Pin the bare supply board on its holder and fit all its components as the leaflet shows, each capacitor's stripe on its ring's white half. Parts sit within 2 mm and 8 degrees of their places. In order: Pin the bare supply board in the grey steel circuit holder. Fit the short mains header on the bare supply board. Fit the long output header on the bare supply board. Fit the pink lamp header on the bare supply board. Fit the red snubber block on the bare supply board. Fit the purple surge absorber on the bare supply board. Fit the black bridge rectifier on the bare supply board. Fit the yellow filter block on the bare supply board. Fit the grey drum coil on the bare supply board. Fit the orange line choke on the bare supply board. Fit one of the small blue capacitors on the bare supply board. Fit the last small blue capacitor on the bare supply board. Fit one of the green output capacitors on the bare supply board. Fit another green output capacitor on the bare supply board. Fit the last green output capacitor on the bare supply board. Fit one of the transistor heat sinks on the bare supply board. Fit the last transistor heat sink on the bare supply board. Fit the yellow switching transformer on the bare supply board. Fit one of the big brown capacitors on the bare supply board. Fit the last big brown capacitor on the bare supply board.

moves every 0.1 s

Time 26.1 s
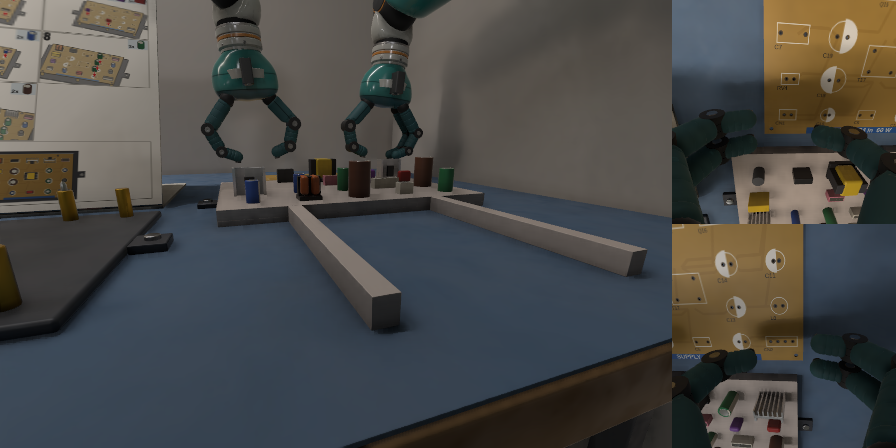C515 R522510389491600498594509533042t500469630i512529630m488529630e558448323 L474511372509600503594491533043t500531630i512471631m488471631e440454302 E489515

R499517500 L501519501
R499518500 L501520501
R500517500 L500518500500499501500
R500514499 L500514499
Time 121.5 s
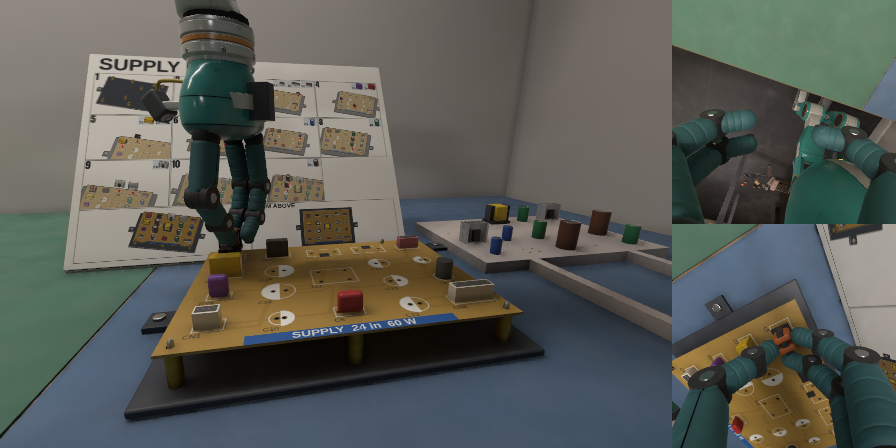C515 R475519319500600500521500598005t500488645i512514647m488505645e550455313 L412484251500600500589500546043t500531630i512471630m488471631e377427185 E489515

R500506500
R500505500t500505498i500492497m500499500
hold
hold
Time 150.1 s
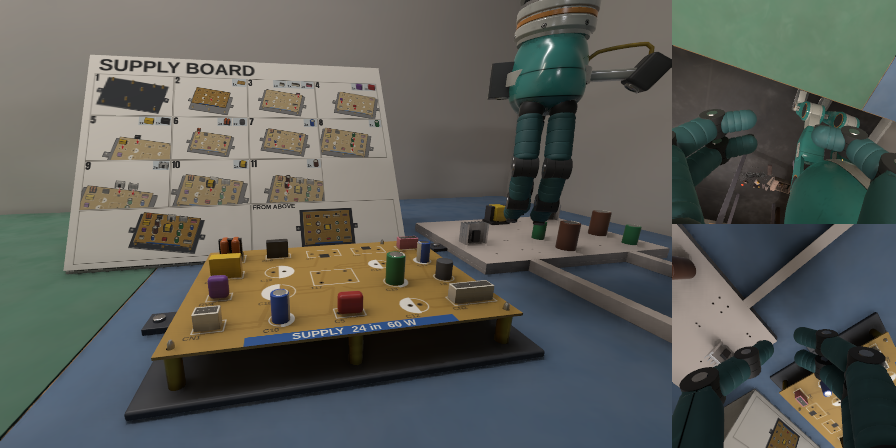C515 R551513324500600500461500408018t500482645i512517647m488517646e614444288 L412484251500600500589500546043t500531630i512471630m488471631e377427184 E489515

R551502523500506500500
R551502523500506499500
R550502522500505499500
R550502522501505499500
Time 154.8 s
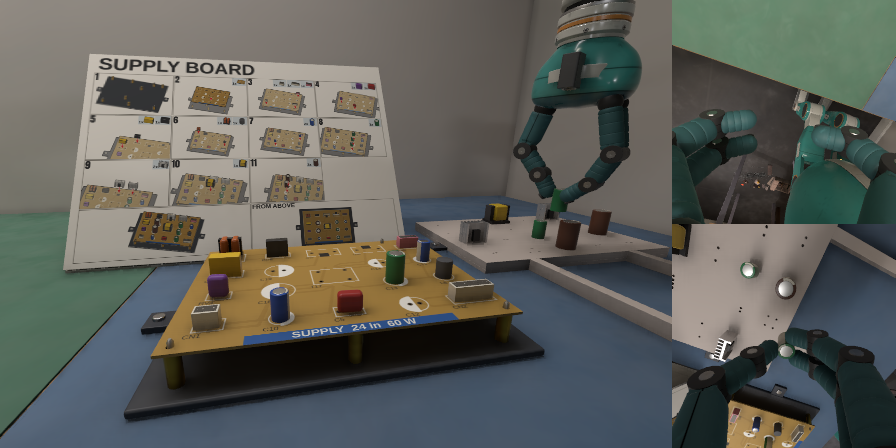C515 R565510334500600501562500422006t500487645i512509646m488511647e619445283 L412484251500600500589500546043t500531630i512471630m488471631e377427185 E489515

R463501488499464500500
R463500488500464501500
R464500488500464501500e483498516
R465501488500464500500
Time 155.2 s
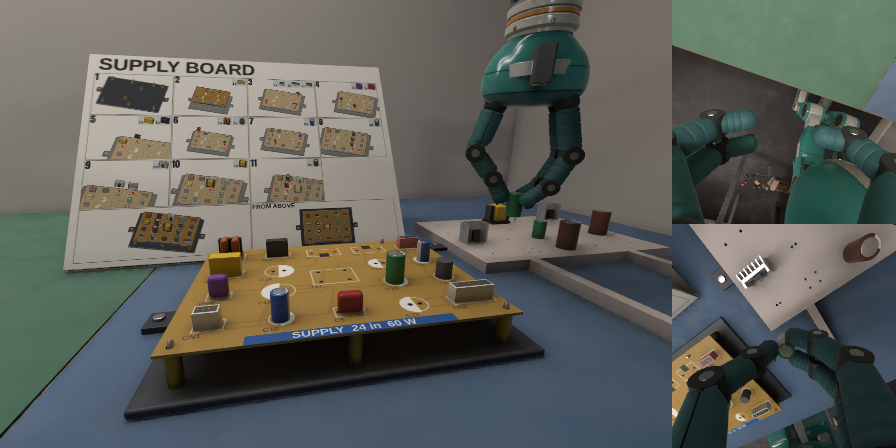C515 R547511328500600500596500473006t500487645i512509646m488511647e612445291 L412484251500600500589500546043t500531630i512471630m488471631e377427185 E489515

R464501488500465500500
R464501488500465500500
R464500488500464500500
R464500488500464501500e473501517
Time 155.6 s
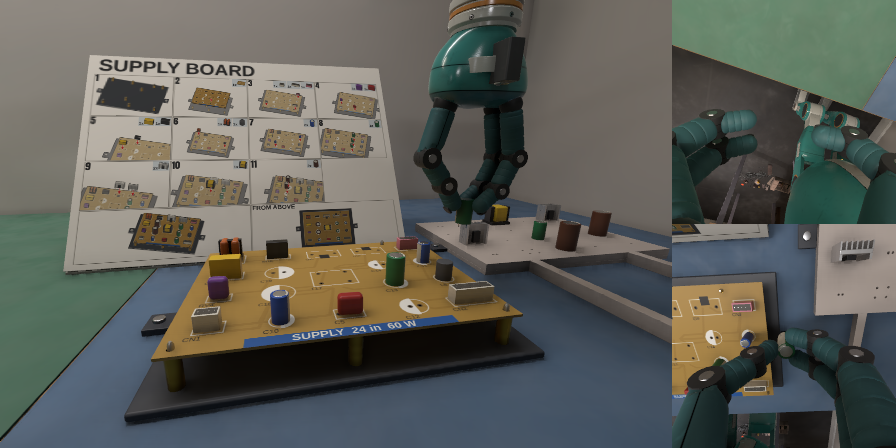C515 R533511323500600500598500521006t500487645i512509646m488511647e602447299 L412484251500600500589500546043t500531630i512471630m488471631e377427185 E489515

R464501488500464501500e472500516
R464502488500464500500e471502516
R464504489500465500500e468504516
R472509491500472500500
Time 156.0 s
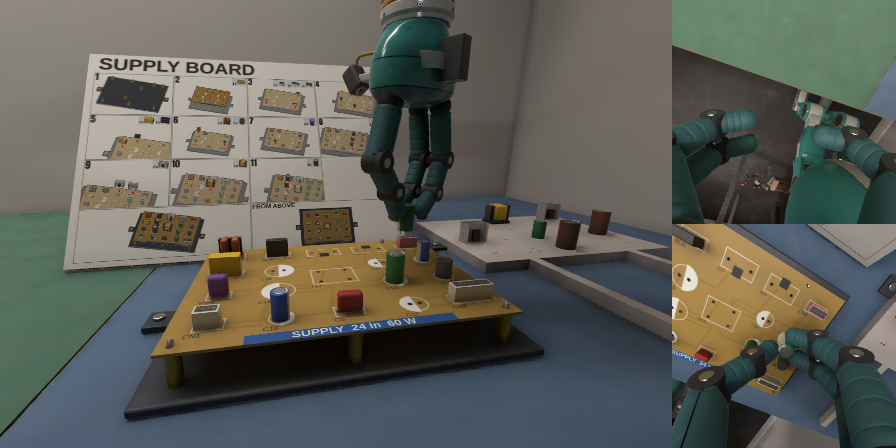C515 R517512318500600500572500569006t500487645i512509646m488511647e589447306 L412484251500600500589500546043t500531630i512471630m488471631e377427185 E489515

R484515494500484501500
R494515497500493501500t500506498i500497499
Rm500495498
R500501500
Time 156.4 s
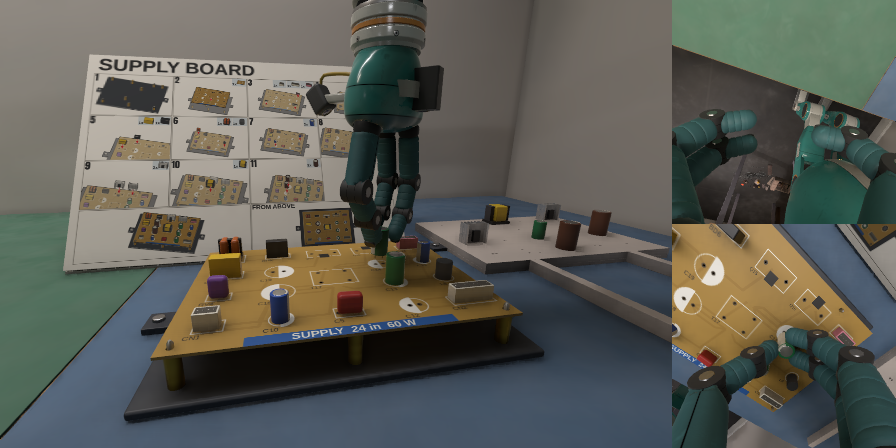C515 R511517315499600500555500584006t500487645i512509646m488511647e585450308 L412484251500600500589500546043t500531630i512471630m488471631e377427185 E489515

R500500500500500500500i500496499
hold
R500501501500499500500m500494498
R501501501500498500500
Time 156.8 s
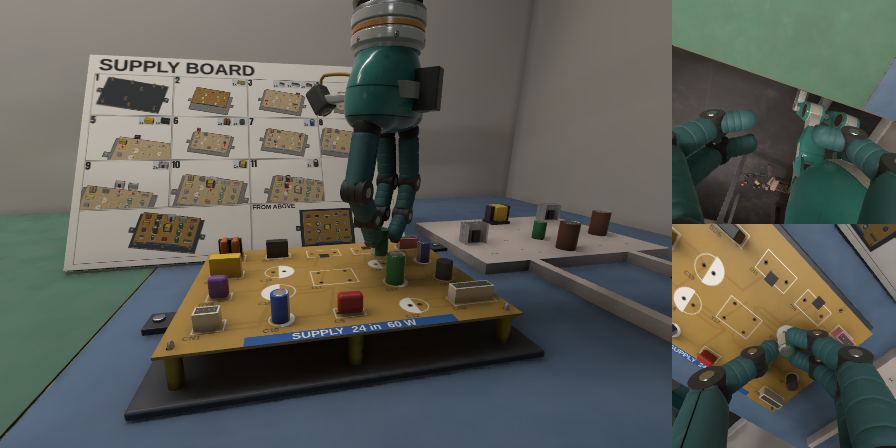C515 R511517316499600500554500584006t500487645i512509647m488511647e585450308 L412484251500600500589500546043t500531630i512471630m488471631e377427185 E489515

R501502501500498500500
R501503500
R500505500
R500506500
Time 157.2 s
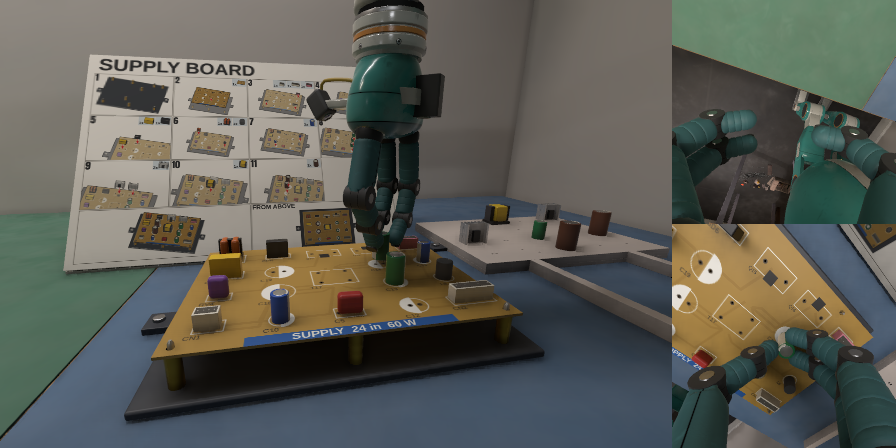C515 R511519316499600500553500585006t500487645i512509647m488511647e586451308 L412484251500600500589500546043t500531630i512471630m488471631e377427185 E489515

R500505500
hold
hold
hold
Rt500503499i500498499m500497499
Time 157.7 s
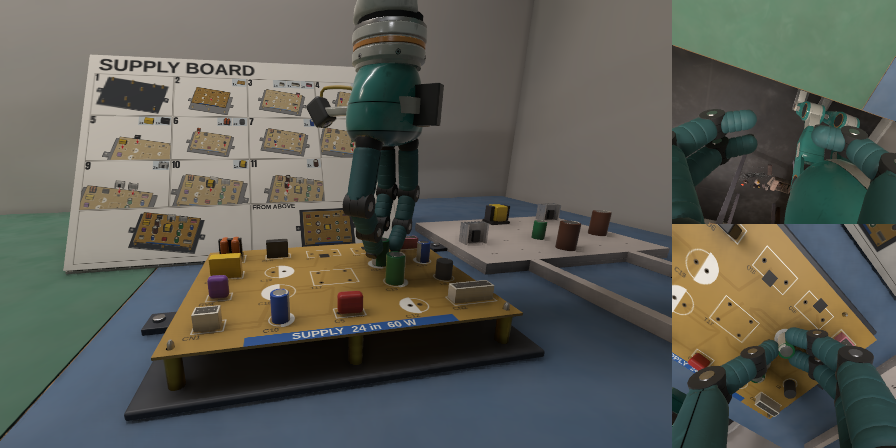C515 R511520316499600500553500585006t500487645i512509647m488511647e586452308 L412484251500600500589500546043t500531630i512471630m488471631e377427185 E489515

Rt500501500i500499500m500499500
Rt500498500i500502500m500502500
Rt500497500i500503500m500503500
Rt500496500i500504500m500504500
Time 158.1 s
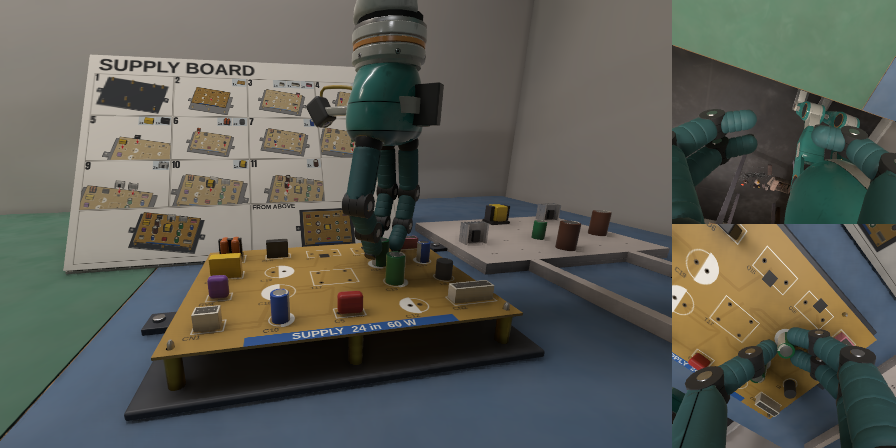C515 R511520316499600500553500585009t500485645i512511647m488513647e586452308 L412484251500600500589500546043t500531630i512471630m488471631e377427185 E489515

hold
Rt500499500i500505500
hold
R501496501
R502488501i500501500
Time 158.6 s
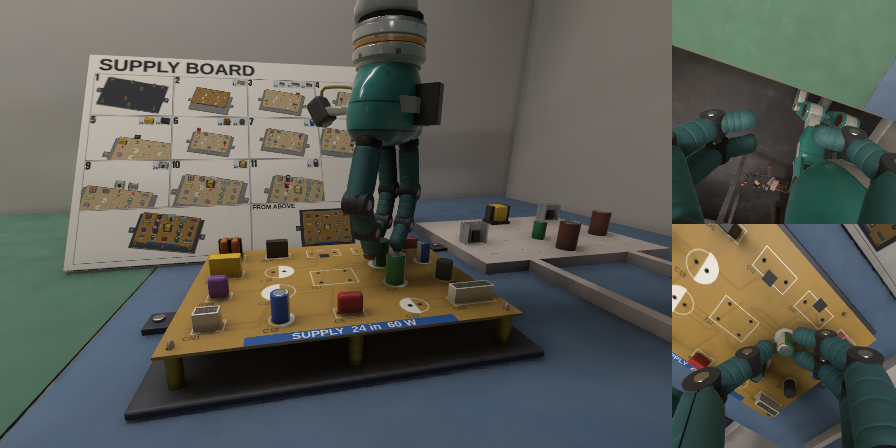C515 R511520316499600500553500585016t500483646i512516647m488516647e586452308 L412484251500600500589500546043t500531630i512471630m488471631e377427185 E489515

R510484506
R524487513500500499500t500499500
R537492520
R544498525e532497483
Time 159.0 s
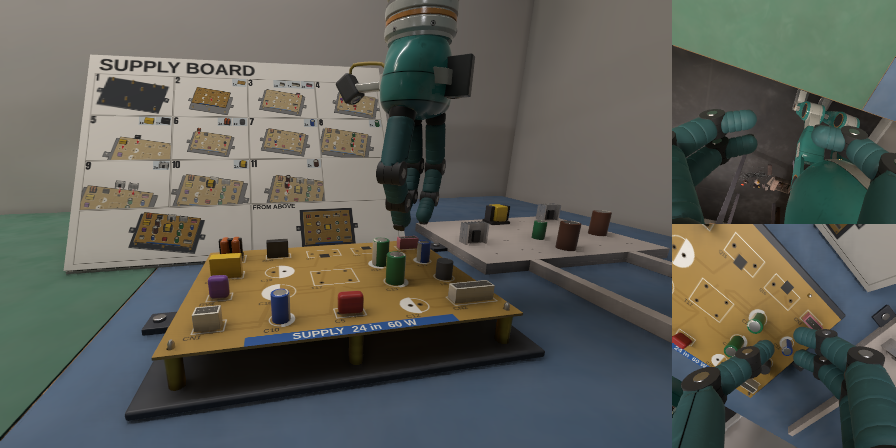C515 R518514320500600500553500585016t500483645i512517647m488516647e594449304 L412484251500600500589500546043t500531630i512471630m488471631e377427185 E489515

R547501527e533498481
R547501527500501500500e528499482
R548502526
R548503526
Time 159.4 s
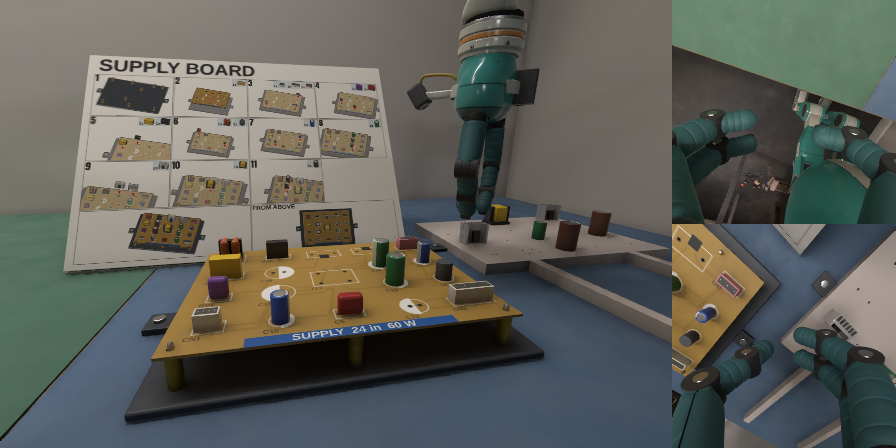C515 R542514333499600500554500584017t500482646i512517647m488516647e607449296 L412484251500600500589500546043t500531630i512471630m488471631e377427184 E489515

R548502527
R547501527500501499500
R545502525
R542503523
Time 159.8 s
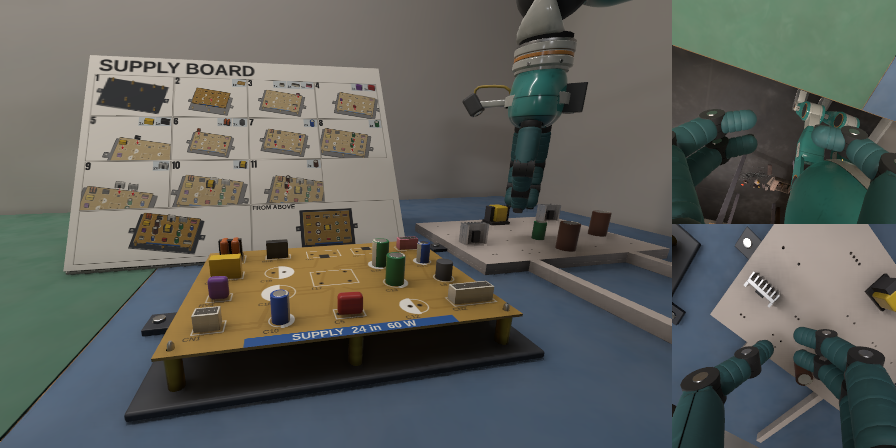C515 R562515345500600499554501584017t500482646i512517647m488516647e613450291 L412484251500600500589500546043t500531630i512471630m488471631e377427184 E489515

R533506518
R519511511
R508511506
R502505502
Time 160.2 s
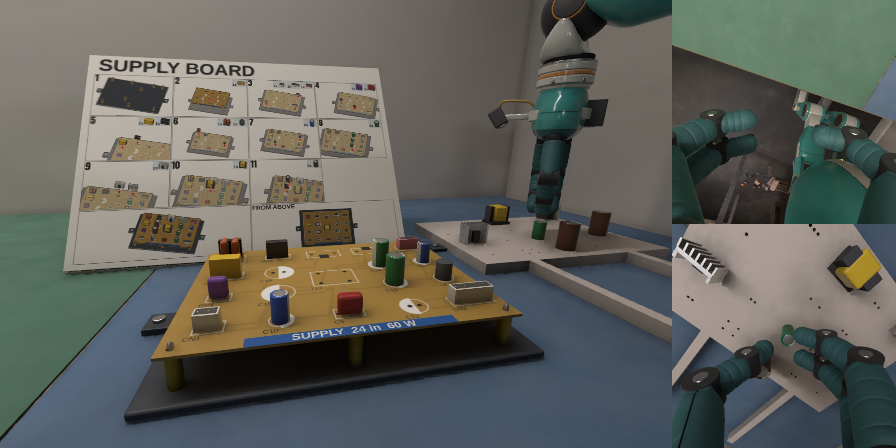C515 R572519351500600499554500584017t500482646i512517647m488516647e615452290 L412484251500600500589500546043t500531630i512471630m488471631e377427185 E489515

R501501500501501500500
R500500500
R500500500500500500500
R500503500500501500500
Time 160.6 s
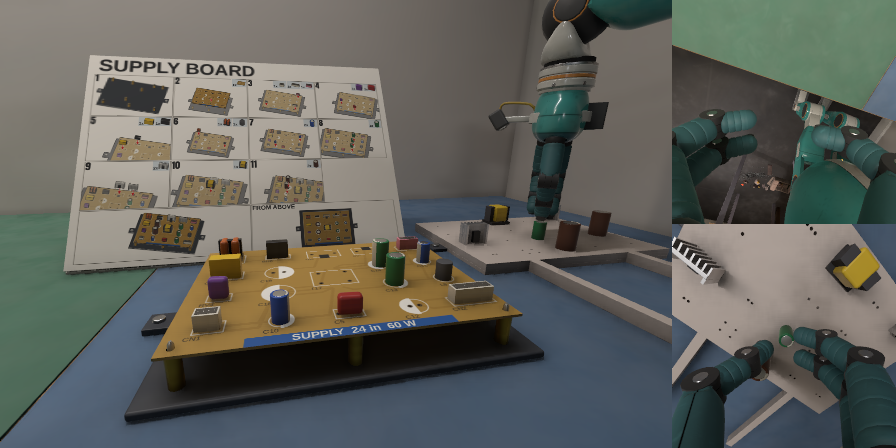C515 R572519351500600500555500584017t500482646i512517647m488516647e615452290 L412484251500600500589500546043t500531630i512471630m488471631e377427185 E489515

R500507500500503500500
R500511500500504500500e499499500
R500512500
R500509500
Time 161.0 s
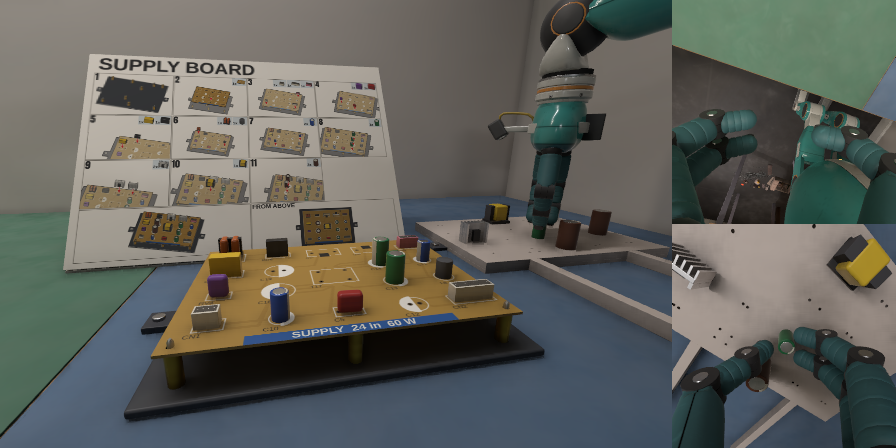C515 R573523351500600500558500581017t500482646i512517647m488516647e615452290 L412484251500600500589500546043t500531630i512471630m488471631e377427185 E489515

hold
hold
hold
Rt500505500i500495500m500494500
hold
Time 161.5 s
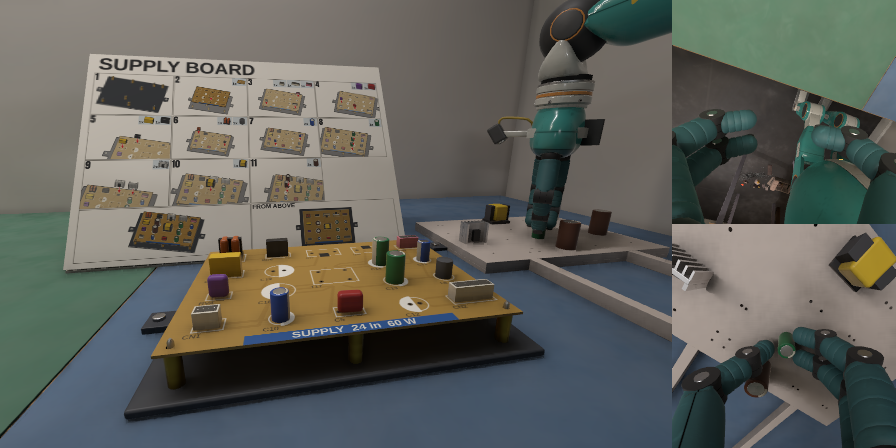C515 R572524351500600500558500581013t500484646i512515647m488514647e615453290 L412484251500600500589500546043t500531630i512471630m488471631e377427185 E489515

Rt500505500i500494500m500494500
Rt500505500i500494500m500494500
Rt500501500i500494500m500499500
Rt500503499i500498499m500497499
Rt500506497i500496497m500495497
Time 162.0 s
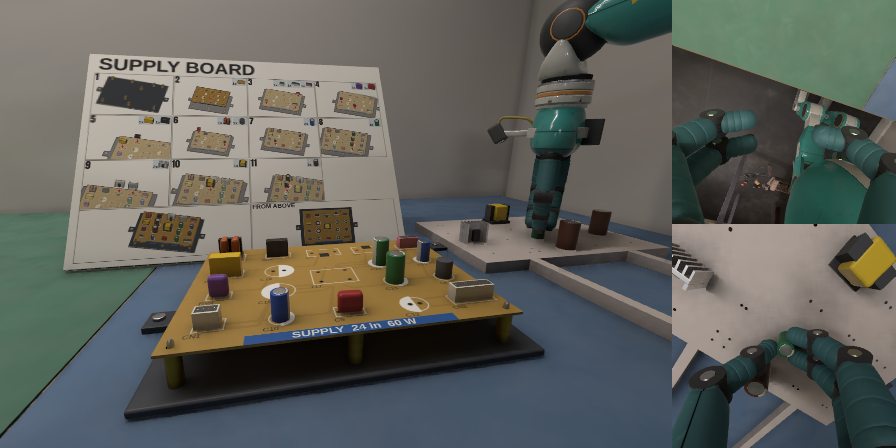C515 R572524351500600500558500581007t500486646i512510648m488511648e615453290 L412484251500600500589500546043t500531630i512471630m488471631e377427185 E489515

Rt500507496m500494497
R500495500t500506497i500497498m500496498
R499486499500501500500t500505498
R494480495500508500500
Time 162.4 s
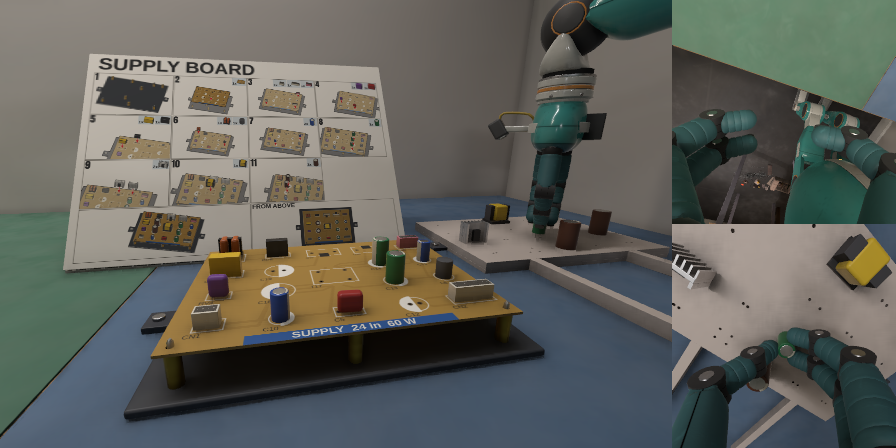C515 R573522351500600500559500581006t500487645i512511646m488510647e615452290 L412484251500600500589500546043t500531630i512471630m488471631e377427185 E489515

R487480488500520500500i500496499m500495498
R481485482500529500500
R478492480500534500500t500506498
R477497479500537500500m500494498
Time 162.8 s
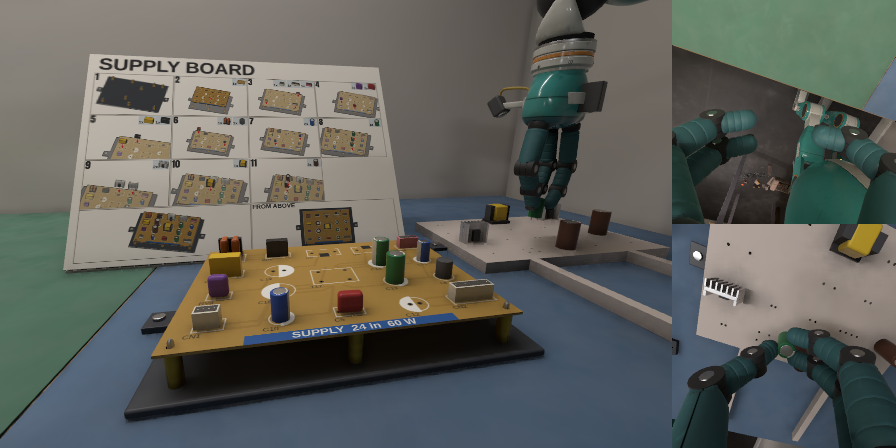C515 R565515344500600501586499552006t500487645i512511647m488510647e615449288 L412484251500600500589500546043t500531630i512471630m488471631e377427185 E489515

R477498478499537501500t500507498i500495498
R477498478499537501500e496494502
R477498479500537500500
R477498478500537500500
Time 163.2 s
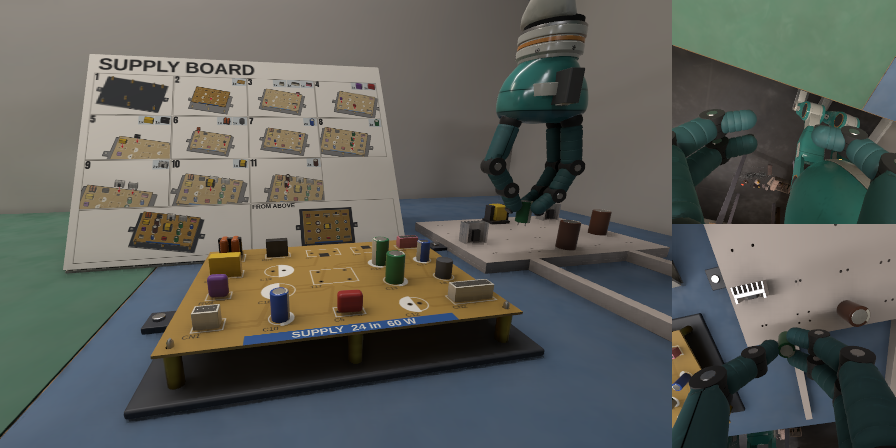C515 R556514335500600500600500505006t500488645i512511647m488510647e614447289 L412484251500600500589500546043t500531630i512471630m488471631e377427185 E489515

R477499478500536501500
R477499478500536501500
R476498478499537500500
R477498479499537500500
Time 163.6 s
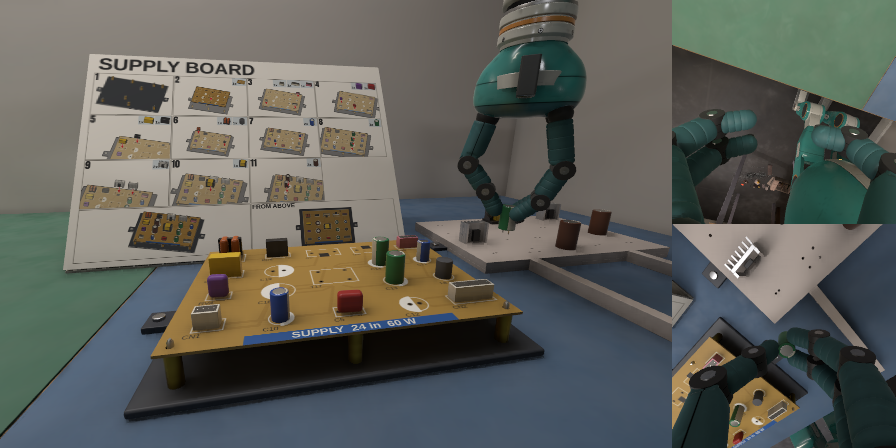C515 R544513324500600500584500446006t500488645i512511647m488510647e612447291 L412484251500600500589500546043t500531630i512471630m488471631e377427185 E489515

R477499478500537500500e489495508
R477499478500537501500e487493508
R477498478500537501500
R477498478499537500500
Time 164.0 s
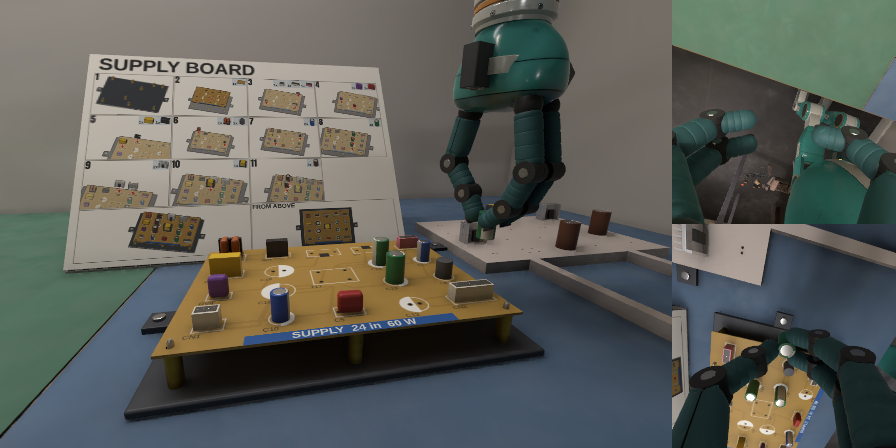C515 R536513315500600501549501413006t500488645i512511647m488510647e606444295 L412484251500600500589500546043t500531630i512471630m488471631e377427185 E489515

R476498478499537500500
R476498479500537501500
R477499479500537501500e481494510
R477500478500537500500e477492511
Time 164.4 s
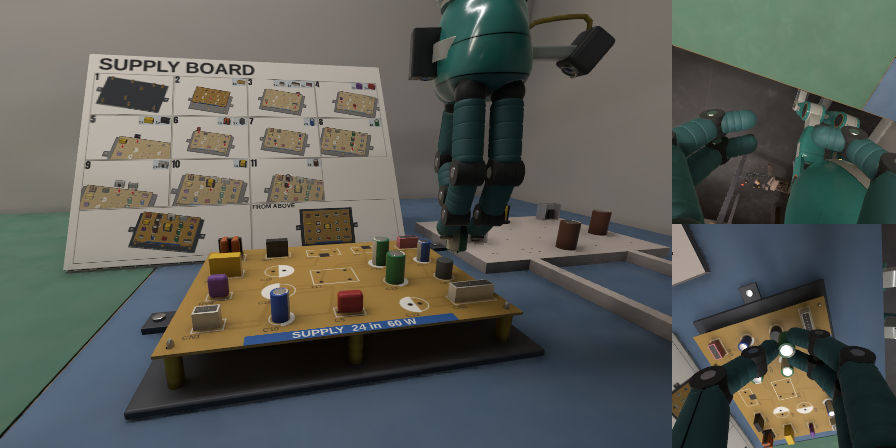C515 R525512306500600500495500400006t500488645i512511647m488510647e598443300 L412484251500600500589500546043t500531630i512471630m488471631e377427185 E489515

R477502478499537500500e476494511
R481507482499530501500
R489514490500518501500
R495514496500509500500
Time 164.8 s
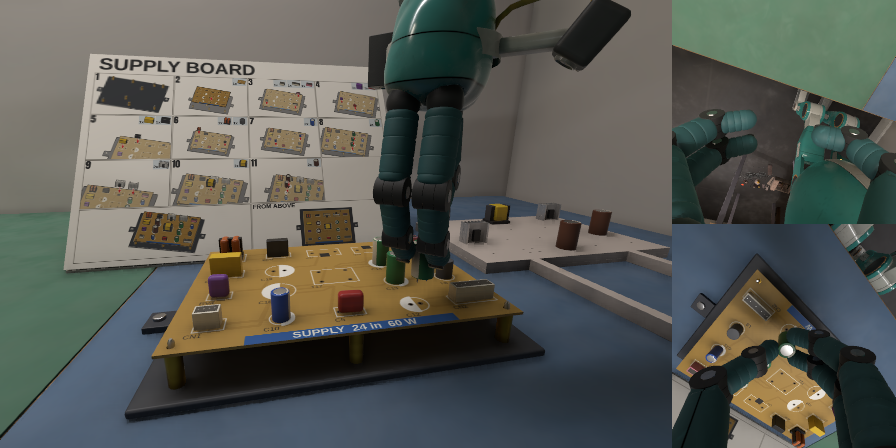C515 R516515297500600500447500415006t500488645i512511647m488510647e590442304 L412484251500600500589500546043t500531630i512471630m488471631e377427185 E489515

hold
hold
hold
R500501500
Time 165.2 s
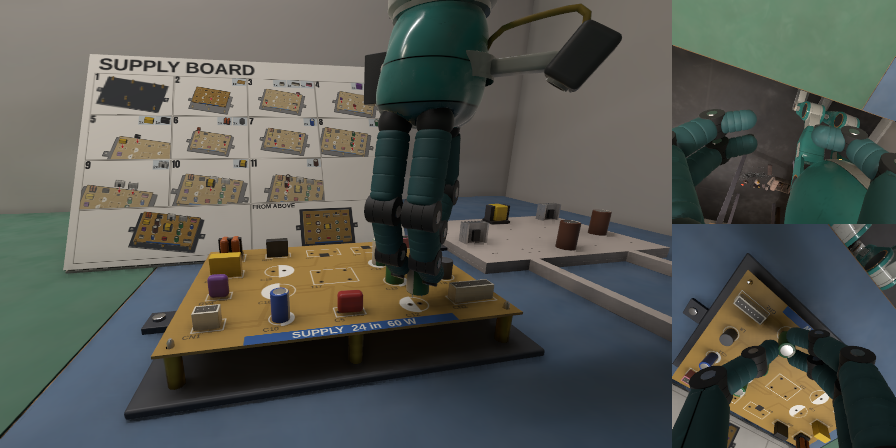C515 R516517297500600500445500417006t500488645i512511647m488510647e589443305 L412484251500600500589500546043t500531630i512471630m488471631e377427185 E489515

R499502501500501500500
hold
R499502500500501500500
R500502500
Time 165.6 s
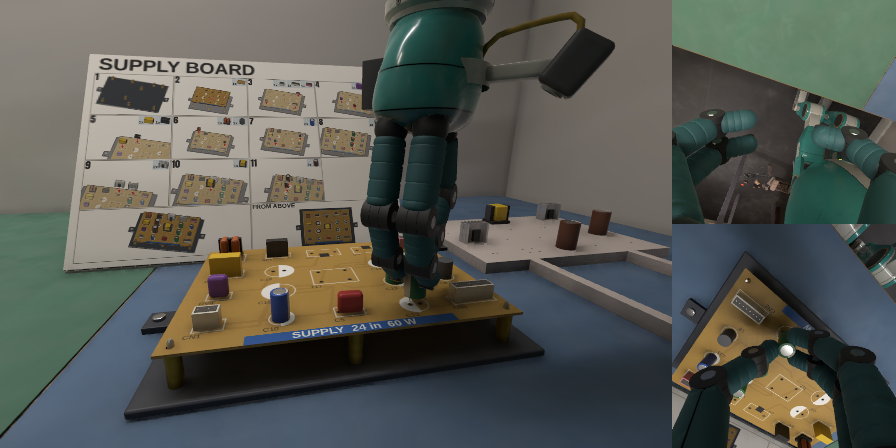C515 R516518297500600500444500417006t500488645i512511647m488510647e588443305 L412484251500600500589500546043t500531630i512471630m488471631e377427185 E489515

R500502500
R500504500
R500506500
hold
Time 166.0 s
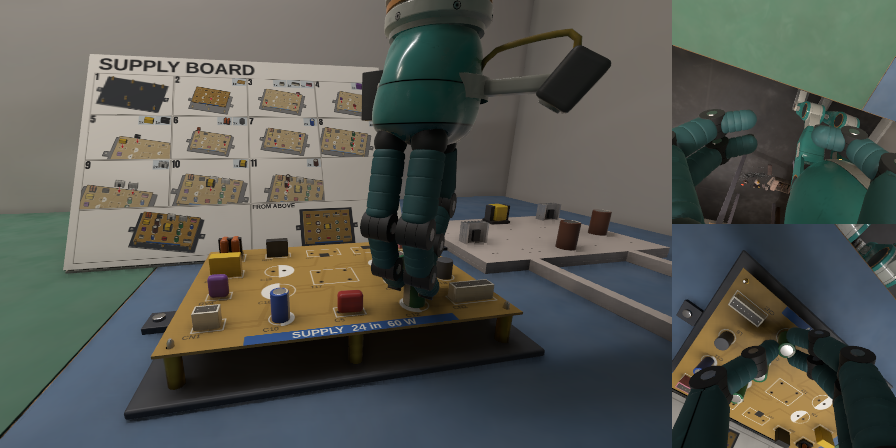C515 R516520297500600500444500417006t500488645i512511647m488510647e588444306 L412484251500600500589500546043t500531630i512471630m488471631e377427185 E489515

hold
hold
Rt500503499i500498499m500497499
Rt500501500i500499500m500499500
Rt500498500i500502500m500502500
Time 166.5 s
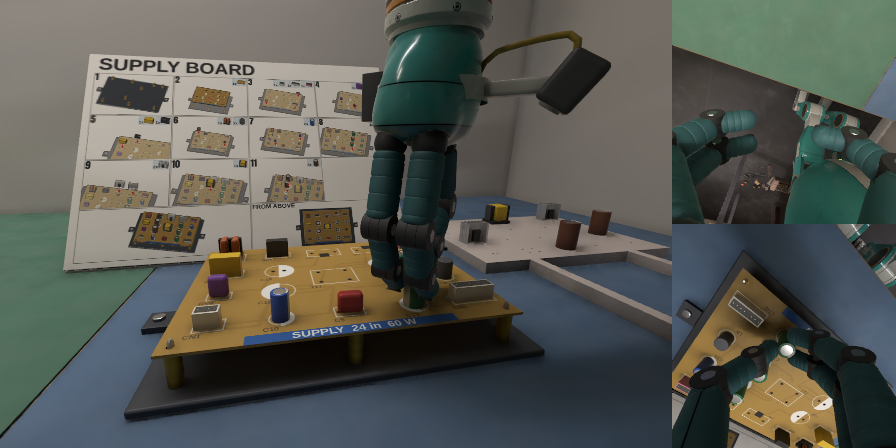C515 R516520297500600500444500417006t500487646i512511647m488511647e588444306 L412484251500600500589500546043t500531630i512471630m488471631e377427185 E489515

Rt500497500i500503500m500503500
Rt500496500i500504500m500504500
Rt500494500i500507500m500508500
Rt500496500
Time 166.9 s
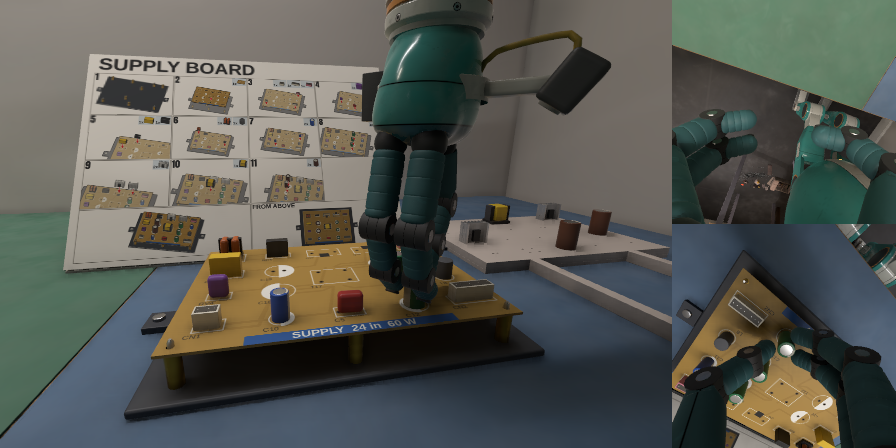C515 R516520297500600500444500417015t500483646i512515647m488515647e588444306 L412484251500600500589500546043t500531630i512471630m488471631e377427185 E489515

Ri500504500m500504500
hold
hold
R501496500
R501488502500499500500
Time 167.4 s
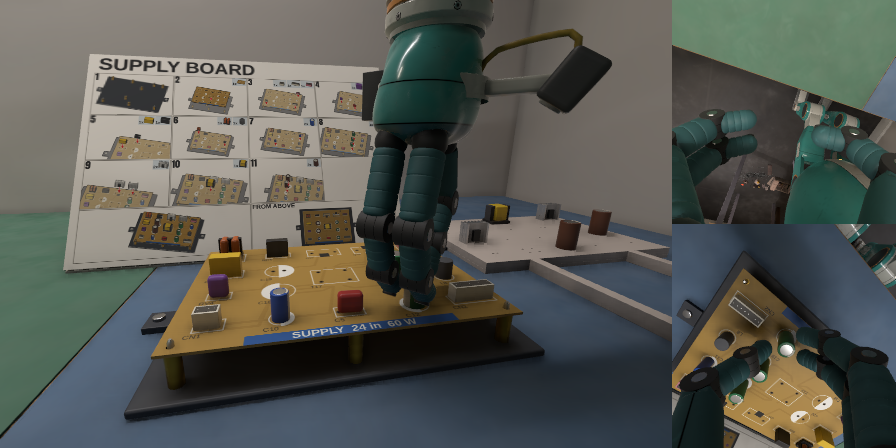C515 R516519297500600500444500417021t500481646i512519647m488519647e588444305 L412484251500600500589500546043t500531630i512471630m488471631e377427185 E489515

R506484510500495500500
R514486521500490500500
R520492530500486500500
R524497535500484500500
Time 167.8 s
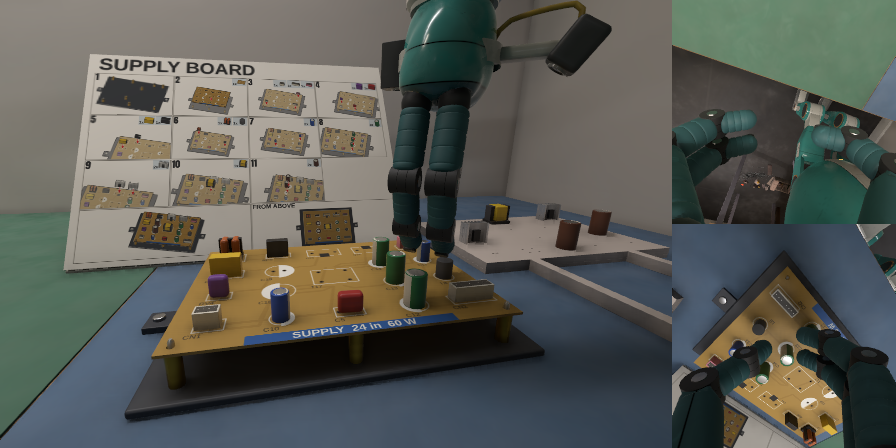C515 R521513305500600500455500410021t500481646i512519647m488519647e595443302 L412484251500600500589500546043t500531630i512471630m488471631e377427185 E489515

R524500537500483500500e519502490
R524501537500483500500
R524501536501483500500
R524502536501482499500
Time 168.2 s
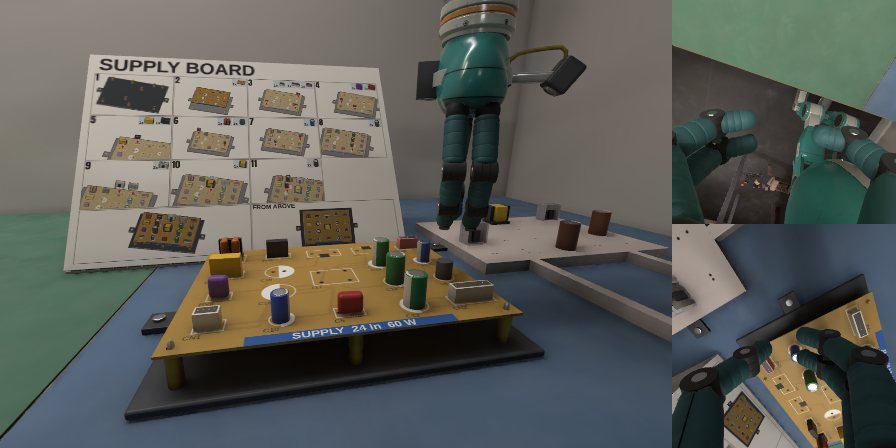C515 R532514322499600500480499402021t500481646i512519647m488519647e602445298 L412484251500600500589500546043t500531630i512471630m488471631e377427185 E489515

R524501536501482499500
R523501536501483500500
R524502536500483500500
R523502535500483500500
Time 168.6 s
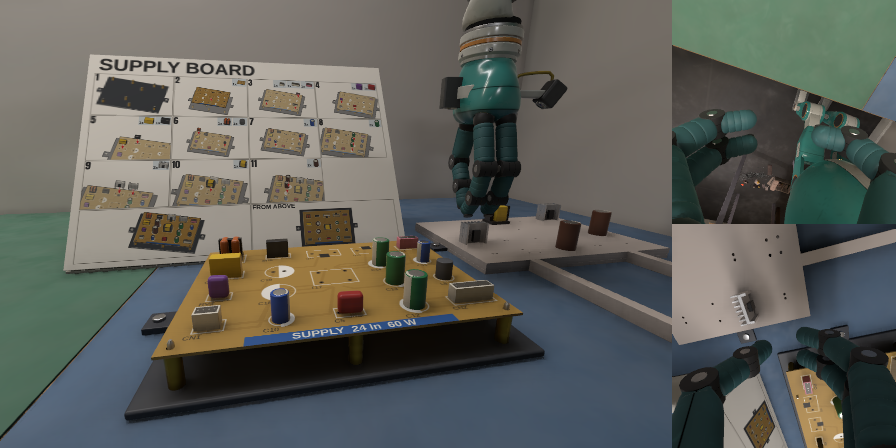C515 R542514338500600499506499400021t500481646i512519647m488519647e605447297 L412484251500600500589500546043t500531630i512471630m488471631e377427185 E489515

R519506528501486500500
R511511518501492500500
R505511508501496499500
R502505503
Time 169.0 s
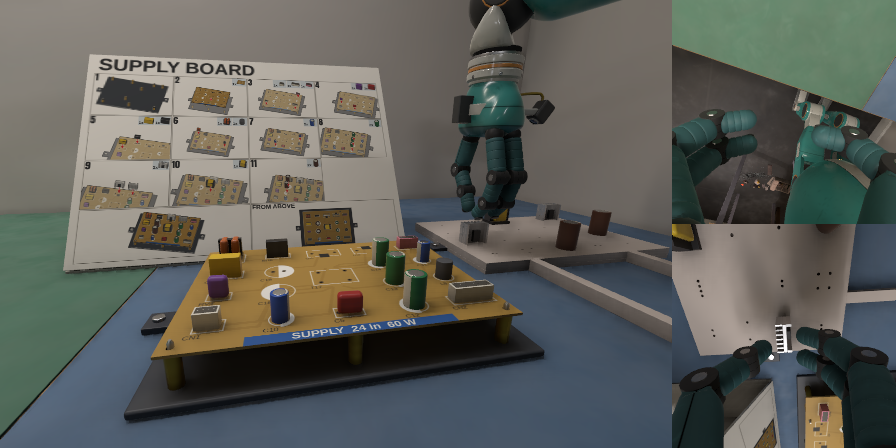C515 R548518346500600500520500402021t500481646i512519647m488519647e604450298 L412484251500600500589500546043t500531630i512471630m488471631e377427185 E489515

hold
hold
hold
R499505499
R499510499e499499500
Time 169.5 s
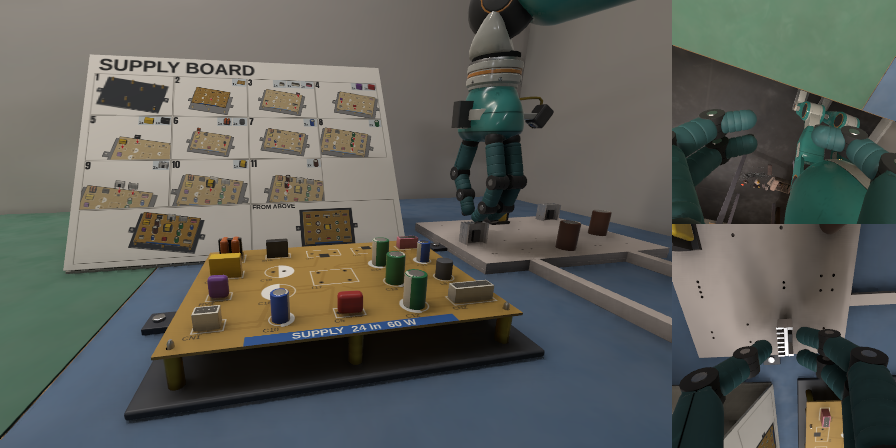C515 R548520346500600500521500402021t500481646i512519647m488519647e604450298 L412484251500600500589500546043t500531630i512471630m488471631e377427185 E489515

R500513500e499501501
R500511500
R500507500
hold
